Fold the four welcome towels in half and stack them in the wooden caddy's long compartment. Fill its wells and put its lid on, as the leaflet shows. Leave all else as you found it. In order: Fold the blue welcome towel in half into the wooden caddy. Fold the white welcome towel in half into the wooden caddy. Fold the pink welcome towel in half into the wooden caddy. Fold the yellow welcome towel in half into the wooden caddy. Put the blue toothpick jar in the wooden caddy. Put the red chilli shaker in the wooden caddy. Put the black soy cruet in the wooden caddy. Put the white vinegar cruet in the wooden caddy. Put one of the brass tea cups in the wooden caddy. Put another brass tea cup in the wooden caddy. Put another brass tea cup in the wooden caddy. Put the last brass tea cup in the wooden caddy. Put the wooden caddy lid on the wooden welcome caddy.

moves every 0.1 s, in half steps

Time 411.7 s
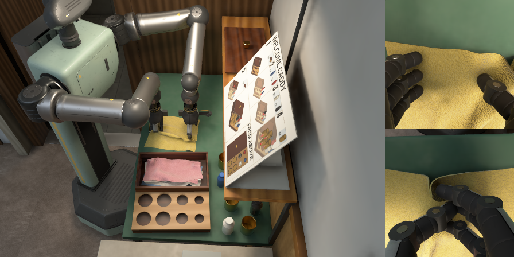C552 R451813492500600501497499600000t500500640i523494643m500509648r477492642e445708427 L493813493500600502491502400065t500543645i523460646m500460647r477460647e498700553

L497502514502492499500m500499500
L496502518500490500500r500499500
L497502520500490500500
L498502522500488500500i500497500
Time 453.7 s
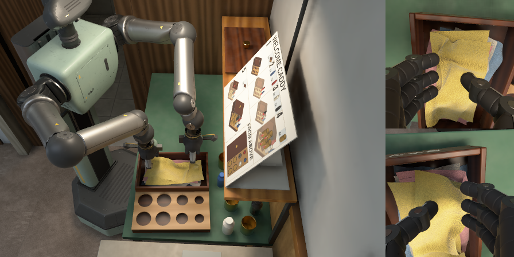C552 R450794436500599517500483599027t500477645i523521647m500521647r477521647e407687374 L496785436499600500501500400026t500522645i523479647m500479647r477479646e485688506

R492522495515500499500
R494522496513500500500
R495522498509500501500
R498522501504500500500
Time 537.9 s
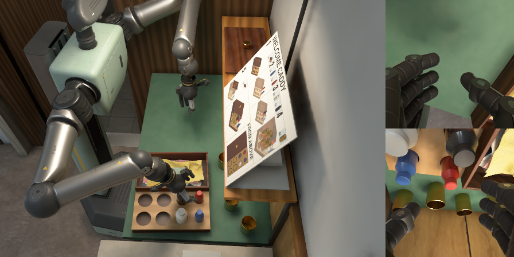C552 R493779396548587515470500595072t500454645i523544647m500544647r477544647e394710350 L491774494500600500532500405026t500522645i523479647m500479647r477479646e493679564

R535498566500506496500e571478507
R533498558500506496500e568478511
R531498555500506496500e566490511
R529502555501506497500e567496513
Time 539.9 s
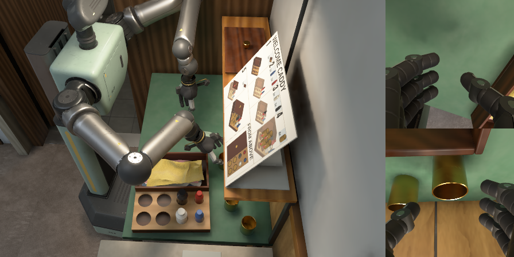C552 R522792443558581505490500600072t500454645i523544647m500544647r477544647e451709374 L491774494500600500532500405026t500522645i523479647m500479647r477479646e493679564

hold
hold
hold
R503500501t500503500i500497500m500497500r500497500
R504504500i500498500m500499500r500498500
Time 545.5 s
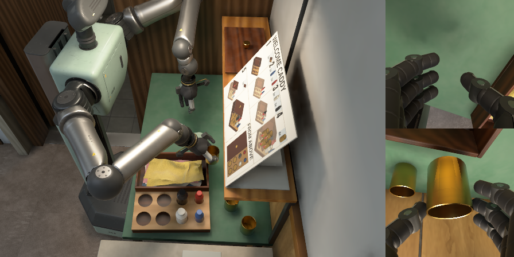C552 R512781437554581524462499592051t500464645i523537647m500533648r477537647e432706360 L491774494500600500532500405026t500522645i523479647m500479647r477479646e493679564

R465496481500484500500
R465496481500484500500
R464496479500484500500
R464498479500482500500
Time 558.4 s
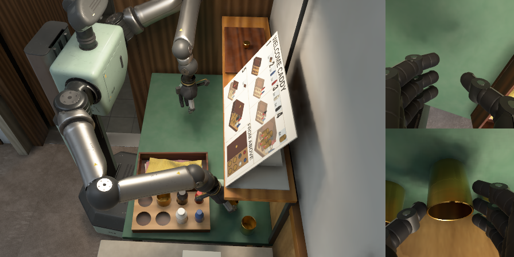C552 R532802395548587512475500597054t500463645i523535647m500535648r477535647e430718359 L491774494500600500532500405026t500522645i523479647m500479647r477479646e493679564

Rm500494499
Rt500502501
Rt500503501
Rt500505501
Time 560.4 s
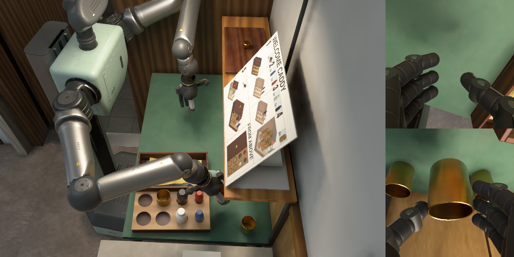C552 R522781392548586514469501595051t500466646i523535647m500535648r477535647e419710354 L491774494500600500532500405026t500522645i523479647m500479647r477479646e493679564

R469468492500488500500
R467470491500488500500
R467472491500488500500
R465478492500488500500
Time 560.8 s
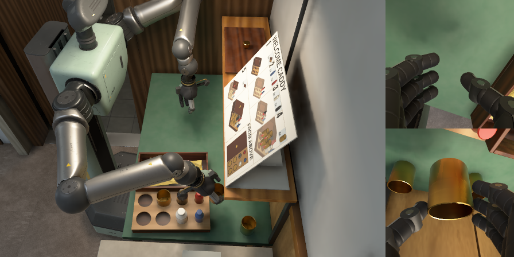C552 R515775390547586519461501592051t500466646i523535647m500535648r477535647e412709352 L491774494500600500532500405026t500522645i523479647m500479647r477479646e493679564

R464484490500488500500
R462490491500486500500
R463490493500486500500
R461492493500486500500
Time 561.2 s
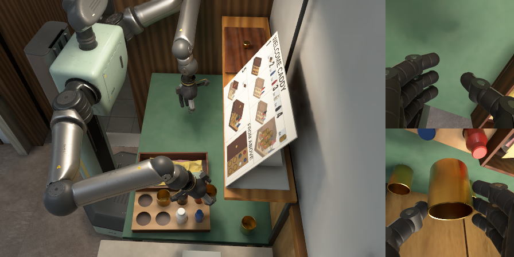C552 R507773388545586524452501588051t500466646i523535647m500535648r477535647e405709351 L491774494500600500532500405026t500522645i523479647m500479647r477479646e493679564

R459492492500486500500
R459492492500486500500
R459492492500486500500
R457494493500486500500
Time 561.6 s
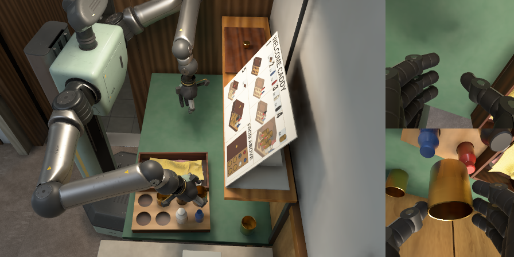C552 R498772386542586528443501582051t500466646i523535647m500535648r477535647e396710350 L491774494500600500532500405026t500522645i523479647m500479647r477479646e493679564

R457496493500488500500
R459496492500488500500
R459496492500486500500
R457496493500486500500
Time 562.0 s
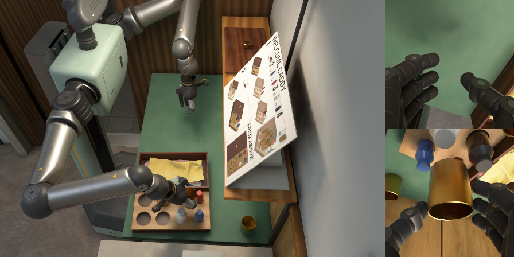C552 R489772383539586532435501576051t500466646i523535647m500535648r477535647e389711349 L491774494500600500532500405026t500522645i523479647m500479647r477479646e493679564

R459496492500486500500
R458498490498484501500
R456498491498484501500
R456498491500484500500
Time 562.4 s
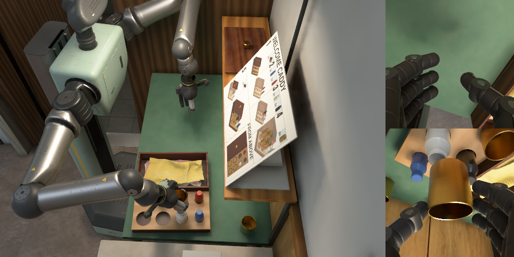C552 R480772381535587536426501568051t500466646i523535647m500535648r477535647e382712350 L491774494500600500532500405026t500522645i523479647m500479647r477479646e493679564

R455500489500484500500
R458500490500486500500
R460502491500486500500
R463502493500484500500
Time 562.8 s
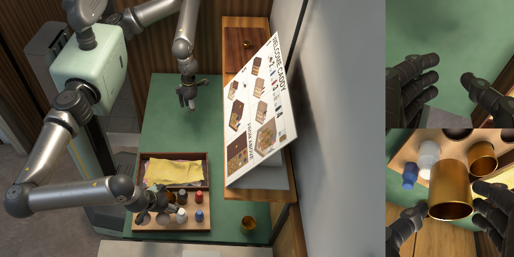C552 R471773378530586540419501559051t500466646i523535647m500535648r477535647e376713351 L491774494500600500532500405026t500522645i523479647m500479647r477479646e493679564

R466506496500486500500
R469516497500488500500
R470526499500490500500
R478534498500492500500
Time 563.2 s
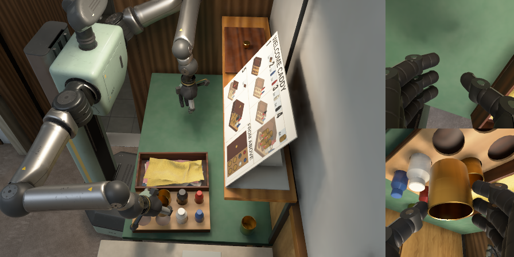C552 R465777377527586543414501552051t500466646i523535647m500535648r477535647e372714352 L491774494500600500532500405026t500522645i523479647m500479647r477479646e493679564

R487538499500494500500
R494538500498496501500
R497536503
R499534503
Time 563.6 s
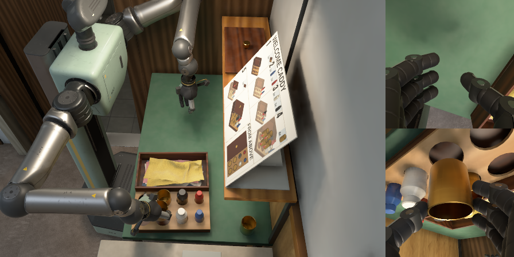C552 R464786377525587543413501549051t500466646i523535647m500535648r477535647e372714352 L491774494500600500532500405026t500522645i523479647m500479647r477479646e493679564

R499530503
R499522503
R497516503
hold
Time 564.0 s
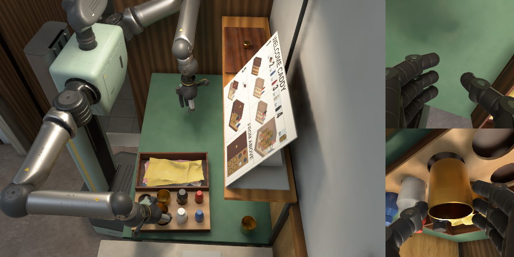C552 R464791377525587543413501549051t500466646i523535647m500535648r477535647e372714352 L491774494500600500532500405026t500522645i523479647m500479647r477479646e493679564

R498498501499500498500
hold
hold
R499498503
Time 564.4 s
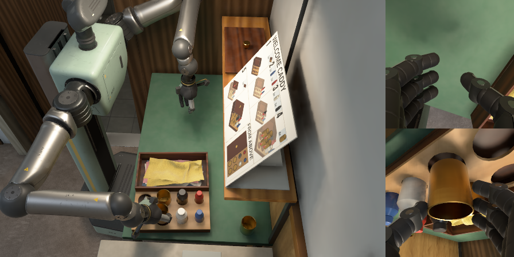C552 R464791377526586543413501549051t500466646i523535647m500535648r477535647e372714352 L491774494500600500532500405026t500522645i523479647m500479647r477479646e493679564

R501500502
R503504501
R502504499
R502504499
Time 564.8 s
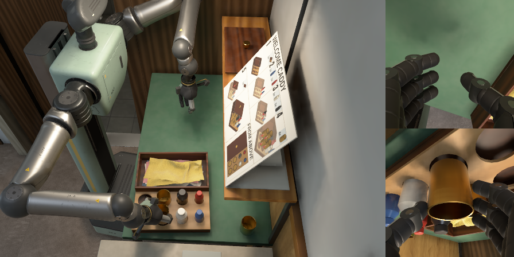C552 R465792377526586543413501549051t500466646i523535647m500535648r477535647e372714351 L491774494500600500532500405026t500522645i523479647m500479647r477479646e493679564

R500506500
R499506503
R497506503
R497508503
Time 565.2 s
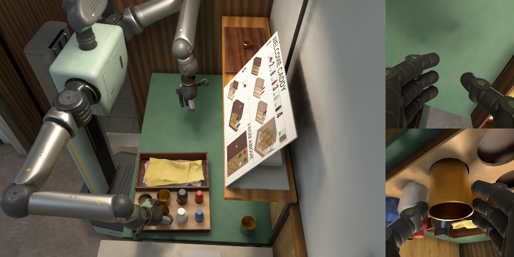C552 R465794377526586543413501549051t500466646i523535647m500535648r477535647e373715351 L491774494500600500532500405026t500522645i523479647m500479647r477479646e493679564

R499508503
R499506503
R498506501
R498506501
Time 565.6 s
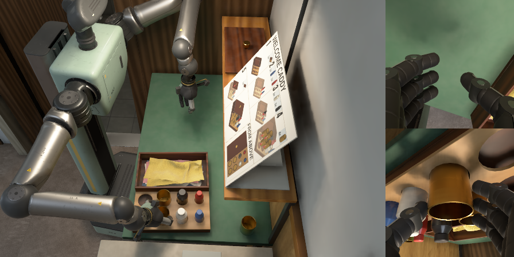C552 R465796376526586543413501549051t500466646i523535647m500535648r477535647e373715351 L491774494500600500532500405026t500522645i523479647m500479647r477479646e493679564

R499506503
R499508503
R499508503
R497506503
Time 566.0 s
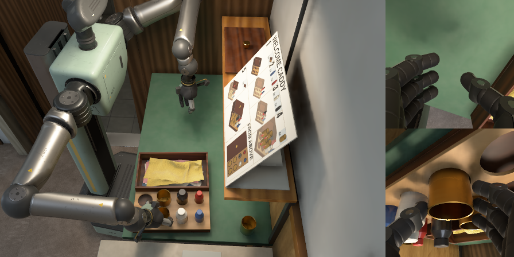C552 R465799377526586543413501549051t500466646i523535647m500535648r477535647e374715351 L491774494500600500532500405026t500522645i523479647m500479647r477479646e493679564

R496506501
R498506501
R499496503
hold
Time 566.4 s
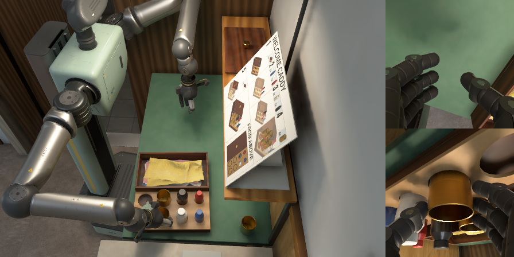C552 R465799377526586543413501549051t500466646i523535647m500535648r477535647e374715351 L491774494500600500532500405026t500522645i523479647m500479647r477479646e493679564

hold
hold
hold
hold
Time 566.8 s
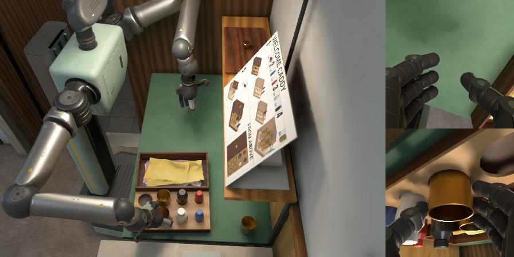C552 R465799377526586543413501549051t500466646i523535647m500535648r477535647e374715351 L491774494500600500532500405026t500522645i523479647m500479647r477479646e493679564

Rt500490500i500503500m500505500r500503500
R498496501t500489500m500507500
Rt500488500m500508500
Rt500494500m500503500
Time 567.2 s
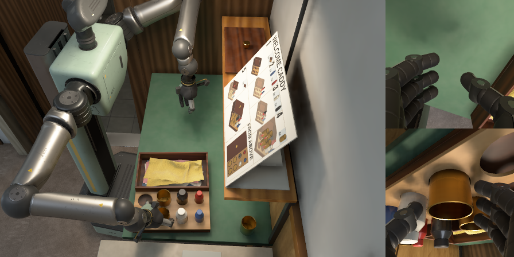C552 R464799377526586543413501549067t500456646i523537647m500541648r477537647e374715351 L491774494500600500532500405026t500522645i523479647m500479647r477479646e493679564

Rt500501499m500500499
Rt500504499m500498499
Rt500505499
hold
Rt500502500
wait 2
R499488503t500497500i500504500m500502500r500503500
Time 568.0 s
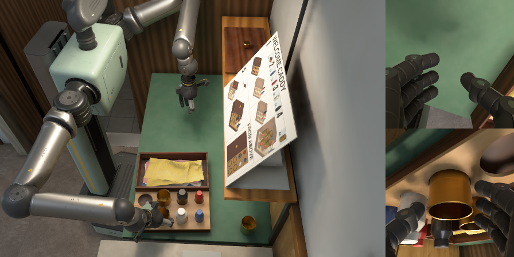C552 R464798377526586543413501549061t500460645i523537647m500539647r477538647e374715351 L491774494500600500532500405026t500522645i523479647m500479647r477479646e493679564

R499478503
R497464503i500503500r500503500
R500454504
R502448506501504502500
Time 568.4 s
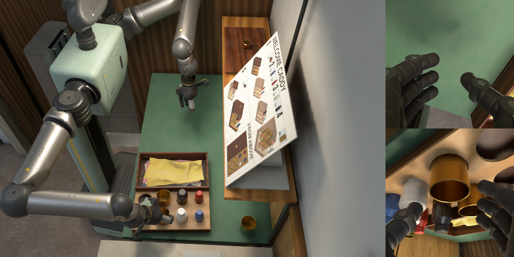C552 R465790377526586543413501550065t500458645i523541647m500541647r477540647e372714351 L491774494500600500532500405026t500522645i523479647m500479647r477479646e493679564

R508446505503510501500
R523448511503514501500
R537456518503518501500
R543472524502518499500
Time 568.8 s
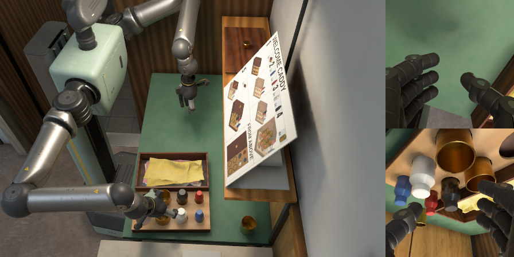C552 R471781379531586541420500560066t500457645i523541647m500541647r477541647e374714351 L491774494500600500532500405026t500522645i523479647m500479647r477479646e493679564

R545486524501518497500
R546494525504518499500
R547494529502518499500
R548494531501518497500
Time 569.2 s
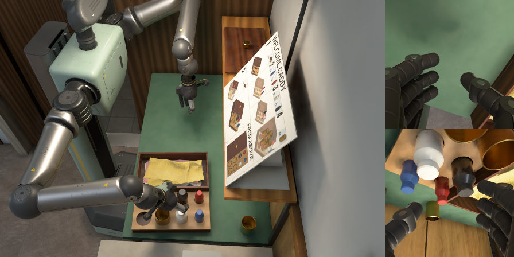C552 R482779385537585538429500570066t500457645i523541647m500541647r477541647e380713350 L491774494500600500532500405026t500522645i523479647m500479647r477479646e493679564

R551494534501518497500
R554496535501518497500
R554496535501518497500
R553496538501518497500
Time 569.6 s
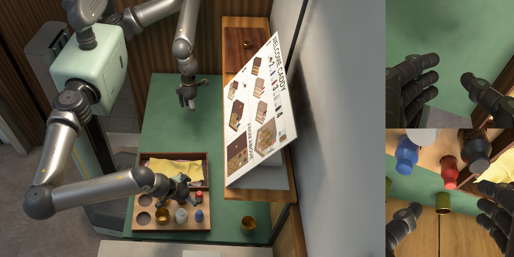C552 R494779392543584533439500579066t500457645i523541647m500541647r477541647e389713349 L491774494500600500532500405026t500522645i523479647m500479647r477479646e493679564

R552498536501518497500
R552498536501518497500
R551498534501520497500e557494504 Le500502496
R549500533501518497500
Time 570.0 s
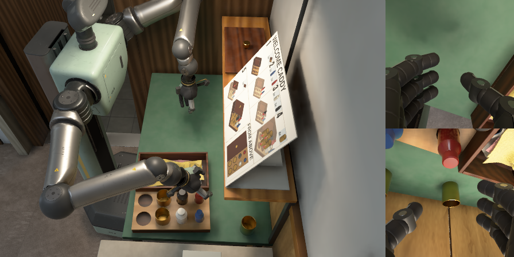C552 R506779399549583527451500587066t500457645i523541647m500541647r477541647e401713350 L491774494500600500532500405026t500522645i523479647m500479647r477479646e493679564

R549500533501516497500
R547506534501514497500
R549508533500516496500
R547512534501516497500
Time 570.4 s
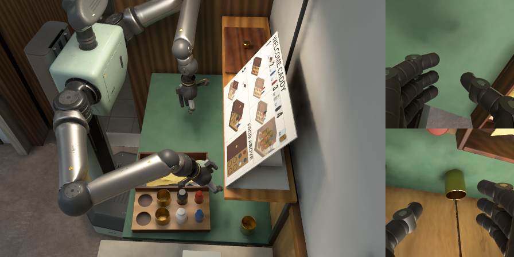C552 R517781406553582522461500592066t500457645i523541647m500541647r477541647e413713352 L491774494500600500532500405026t500522645i523479647m500479647r477479646e493679564

R546516532501514497500
R546520532500514496500
R546522532500516496500
R545524534501516497500
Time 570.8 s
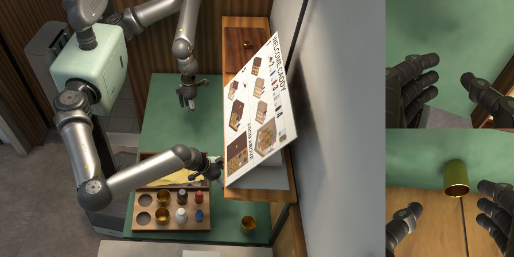C552 R527786413557580517472500596066t500457645i523541647m500541647r477541647e424716356 L491774494500600500532500405026t500522645i523479647m500479647r477479646e493679564

R544524532501516497500
R539524530499514498500e552510525
R533520526499512498500e545508524
R527514520501508497500e533508520
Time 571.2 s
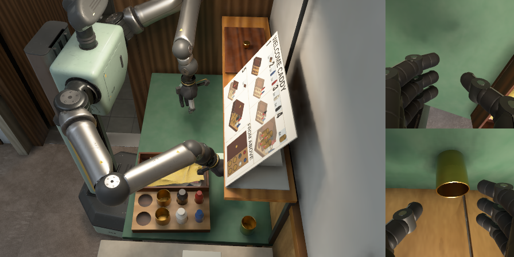C552 R536791418560579511482500598066t500457645i523541647m500541647r477541647e435718362 L491774494500600500532500405026t500522645i523479647m500479647r477479646e493679564

R516512515499506498500
R507504508
hold
hold
hold
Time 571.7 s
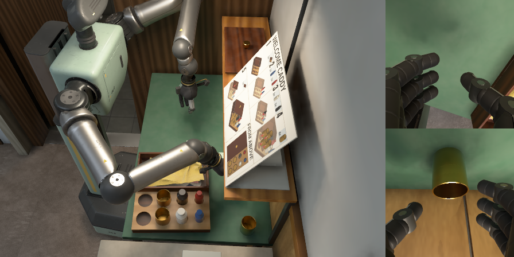C552 R538792419560579510483500599066t500457645i523541647m500541647r477541647e438719364 L491774494500600500532500405026t500522645i523479647m500479647r477479646e493679564

R501500502
R503504503
R506508504
R508510504
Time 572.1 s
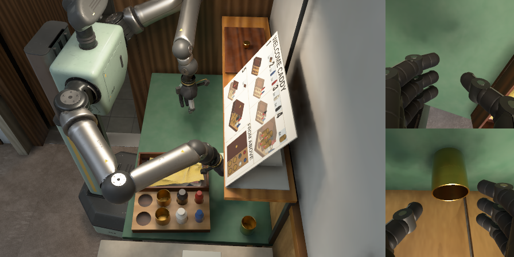C552 R539794420560579510483500599066t500457645i523541647m500541647r477541647e439720364 L491774494500600500532500405026t500522645i523479647m500479647r477479646e493679564

R510514505501500497500
R510518505
R508520504
R508518504
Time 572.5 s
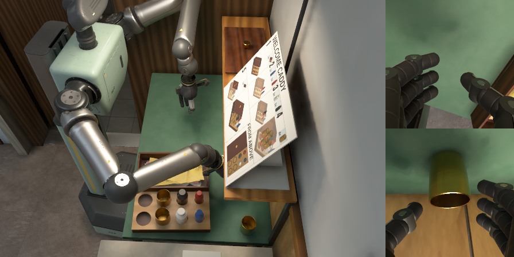C552 R541798420561579510483500599066t500457645i523541647m500541647r477541647e441722366 L491774494500600500532500405026t500522645i523479647m500479647r477479646e493679564

R505516502
R503514503
R501512504
R501508502
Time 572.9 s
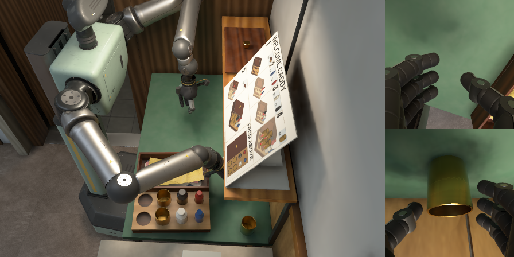C552 R542802421561579511483500599066t500457645i523541647m500541647r477541647e442724367 L491774494500600500532500405026t500522645i523479647m500479647r477479646e493679564

hold
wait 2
Rt500506500i500494500m500493500r500494500
Rm500495501
Rt500506500m500495501
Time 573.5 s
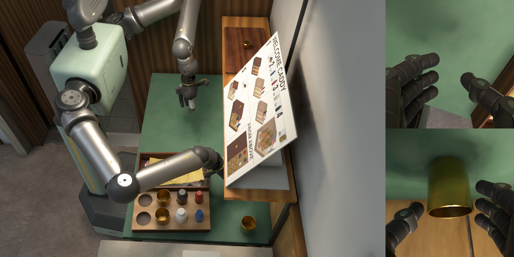C552 R542802421561579511483500599059t500460645i523537647m500537647r477537647e442724367 L491774494500600500532500405026t500522645i523479647m500479647r477479646e493679564

Rm500495501
Rm500494500
Rm500494500
Rm500493499
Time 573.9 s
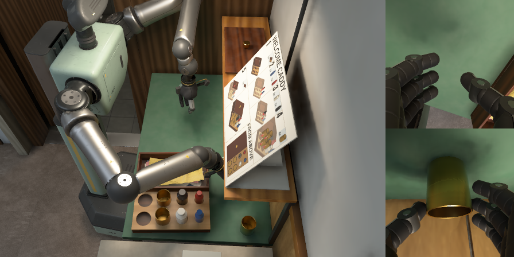C552 R542802421561579511483500599052t500463645i523535647m500533648r477535647e442724367 L491774494500600500532500405026t500522645i523479647m500479647r477479646e493679564

Rt500501500m500492499
Rt500502501
Rt500503501
Rt500505500
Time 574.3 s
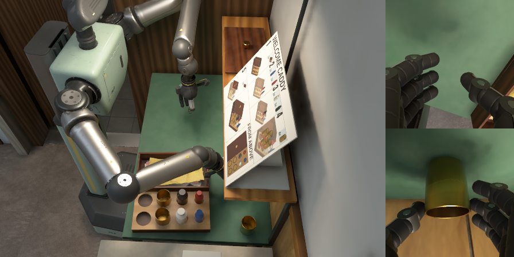C552 R543802421561579511483500599051t500462646i523535647m500531648r477535647e442724367 L491774494500600500532500405026t500522645i523479647m500479647r477479646e493679564

Rt500507500
Rt500508499
hold
R498496501
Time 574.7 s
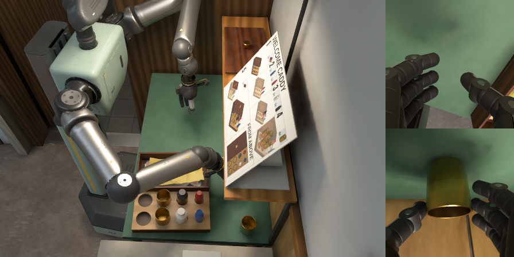C552 R542802421561579510483500599050t500464646i523535647m500532648r477535647e442724367 L491774494500600500532500405026t500522645i523479647m500479647r477479646e493679564

R496488501
R494478502
R490470502
R485466501500498500500
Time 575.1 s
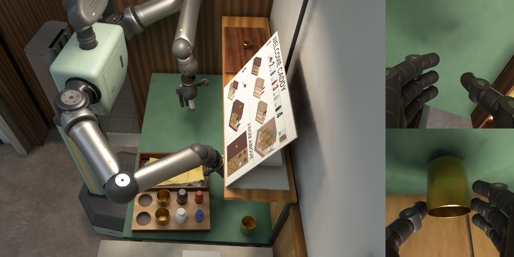C552 R541798420561578511483500599050t500465646i523535647m500532648r477535647e441723366 L491774494500600500532500405026t500522645i523479647m500479647r477479646e493679564

R480462503499494498500
R473462502499492498500
R468464501500492500500
R467466502500492500500e481478488
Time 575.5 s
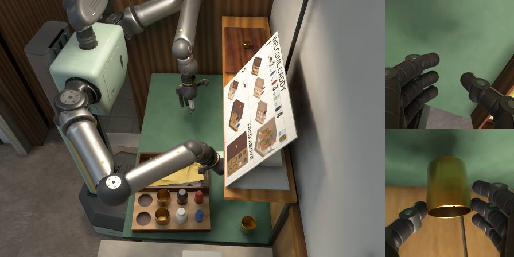C552 R535790420561578514478500597050t500465646i523535647m500532648r477535647e436720362 L491774494500600500532500405026t500522645i523479647m500479647r477479646e493679564

R465468503500492500500
R463472503500490500500
R460474502500486500500
R460476500500482500500
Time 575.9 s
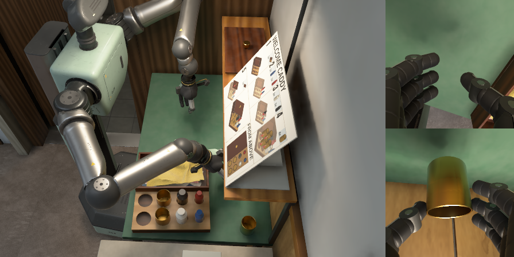C552 R527784420559578519469500595050t500465646i523535647m500532648r477535647e429716358 L491774494500600500532500405026t500522645i523479647m500479647r477479646e493679564

R461478498500480500500
R458480497500480500500
R457482495500480500500
R458484497500480500500
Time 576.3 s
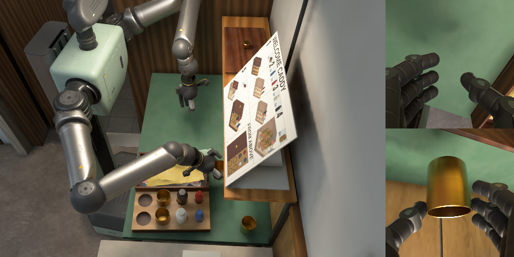C552 R519781419556578528455500589050t500465646i523535647m500532648r477535647e420715354 L491774494500600500532500405026t500522645i523479647m500479647r477479646e493679564

R456488497500480500500
R456492495500480500500
R456494495500482500500
R456494497500482500500
